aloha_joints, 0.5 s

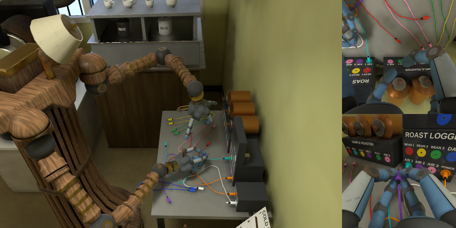R joints 29 48 -103 100 -35 -34 -137, 707 229 99, 71 69 -12, 40 -54 -74, 8, tips 0 -18 178, 15 0 179, 1 10 178, -11 1 179. L joints 60 92 -88 113 80 -98 30, 657 367 238, 9 23 -97, -93 38 0, 23, tips 0 21 163, 147 0 157, 0 -21 163, -146 0 157. Torso joints 351. Base. Camera 921 -841 1328, -27 72 -64, 95 32 -5
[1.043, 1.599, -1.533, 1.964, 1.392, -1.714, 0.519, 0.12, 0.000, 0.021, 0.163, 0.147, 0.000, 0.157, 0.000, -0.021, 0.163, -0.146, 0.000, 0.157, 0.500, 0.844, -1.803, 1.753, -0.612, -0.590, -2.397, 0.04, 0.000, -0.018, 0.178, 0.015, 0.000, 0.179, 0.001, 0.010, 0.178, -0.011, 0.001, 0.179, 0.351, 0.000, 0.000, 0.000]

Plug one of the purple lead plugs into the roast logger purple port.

[1.243, 1.533, -1.548, 2.002, 1.396, -1.675, 0.440, 0.12, 0.000, 0.021, 0.163, 0.146, 0.000, 0.157, 0.000, -0.021, 0.162, -0.145, 0.000, 0.158, 0.146, 0.865, -1.592, 1.540, -0.338, -1.120, -2.474, 0.00, 0.000, -0.005, 0.170, -0.009, 0.000, 0.164, 0.000, -0.010, 0.165, 0.013, 0.000, 0.164, 0.355, 0.000, 0.000, 0.000]
